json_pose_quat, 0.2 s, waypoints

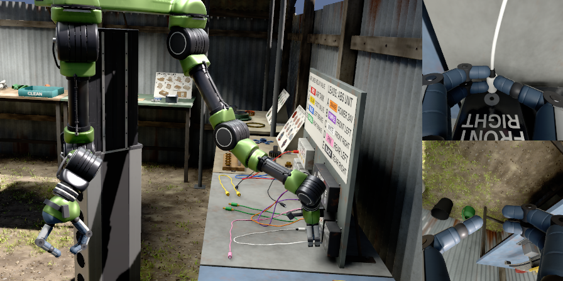R 370 -419 192, 26 -5 -96, 18 98 0, 25, tips 0 -21 130, 12 20 131, -12 20 131. L 592 386 54, 12 9 -99, -62 78 0, 4, tips 0 10 126, 12 -11 130, -12 -11 131. Base. Camera 1354 -896 766, -69 68 -24, 70 72 5
{"right": {"position": [0.370, -0.419, 0.192], "rotation": [0.133, 0.088, 0.987, -0.012], "gripper": 0.025, "thumb": [0.000, -0.021, 0.130], "index": [0.012, 0.020, 0.131], "middle": [-0.012, 0.020, 0.131]}, "left": {"position": [0.592, 0.386, 0.054], "rotation": [0.074, -0.328, 0.941, 0.024], "gripper": 0.004, "thumb": [0.000, 0.010, 0.126], "index": [0.012, -0.011, 0.130], "middle": [-0.012, -0.011, 0.131]}, "base": [0.000, 0.000, 0.000]}

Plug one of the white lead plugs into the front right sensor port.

{"right": {"position": [0.370, -0.418, 0.192], "index": [0.012, 0.021, 0.130], "middle": [-0.012, 0.021, 0.131]}, "left": {"position": [0.605, 0.396, 0.054], "rotation": [0.077, -0.325, 0.942, 0.025], "gripper": 0.000, "thumb": [0.000, -0.006, 0.116], "index": [0.012, 0.003, 0.122], "middle": [-0.012, 0.005, 0.121]}}
